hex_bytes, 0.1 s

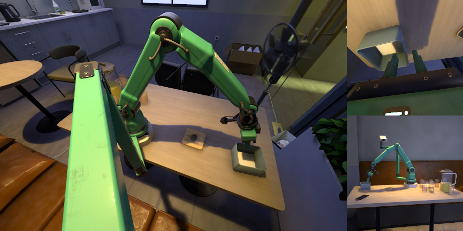R 331 489 300, 35 93 -7, 22 -1 98, 36. Camera 1307, 0 73 69, 100 0 0

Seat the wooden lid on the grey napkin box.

8F18467A27F78048476A0
